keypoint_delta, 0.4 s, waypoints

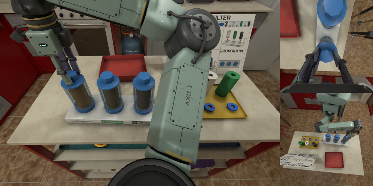R -225 267 322, 0 100 0, 8 0 -100, 40. Base. Head 13 48. Camera 472, 0 74 67, 100 0 0

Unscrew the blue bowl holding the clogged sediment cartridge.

R500500500481500484519500516 E499500
